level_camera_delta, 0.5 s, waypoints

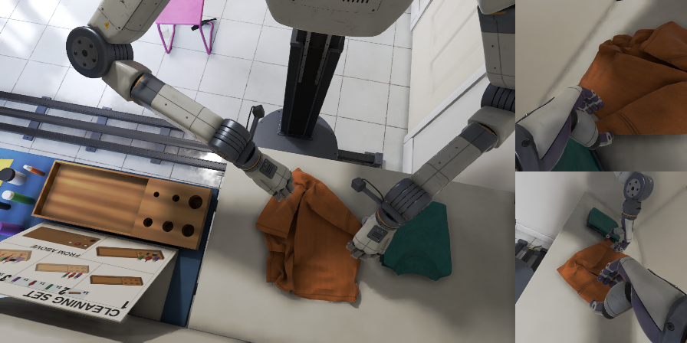R 29 771 220, 0 100 0, 90 0 -44, 40, tips 15 19 124, 21 75 125, 4 74 125, -13 75 121, -28 77 109. L 261 844 85, 9 99 13, 51 -16 84, 51, tips 15 -14 124, 21 -79 125, 4 -80 125, -13 -80 122, -28 -82 109. Base. Camera 893, -2 95 30, 100 2 0

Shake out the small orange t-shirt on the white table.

R500500500500500500501t500500500i500501500m500500501r500499500l501500500 L501450511491508506501t500501500i500500500m500500500r500500500l500501500 B500499500
